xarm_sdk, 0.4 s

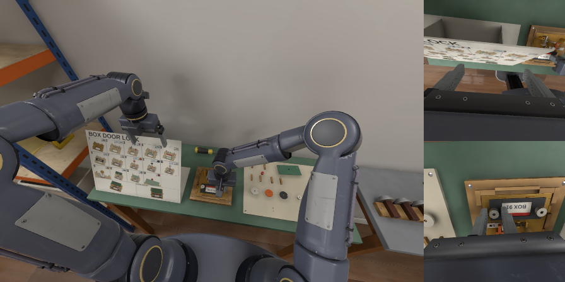R 373 16 911, 0 0 -100, -5 100 0, 25. L 404 299 1152, 0 0 -100, 0 -100 0, 110. Base. Camera 51 12 1589, 66 10 -74, 14 -99 0
right.set_servo_cartesian([372.9, 16.2, 911.5, -179.9, 0.0, -177.3])
right.set_gripper_position(191)
left.set_servo_cartesian([403.8, 299.4, 1152.0, 179.9, 0.1, 0.0])
left.set_gripper_position(850)
base.move(0.0, 0.0, 0.0)

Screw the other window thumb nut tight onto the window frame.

right.set_servo_cartesian([373.1, 15.6, 910.8, -179.9, -0.1, -177.2])
right.set_gripper_position(0)
left.set_servo_cartesian([403.9, 299.4, 1151.9, 180.0, 0.0, 0.0])
